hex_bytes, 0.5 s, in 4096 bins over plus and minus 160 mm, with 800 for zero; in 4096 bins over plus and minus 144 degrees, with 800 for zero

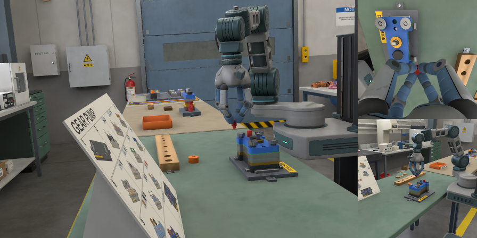R 156 176 1062, 0 100 0, -77 0 64, 10, tips 0 -15 156, 15 0 157, 0 14 157, -13 0 157. Base. Camera 1177, -1 16 99, 100 6 0

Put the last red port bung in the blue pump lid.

9852DA868800800800FFF800800800800800800800800800800800800800800800
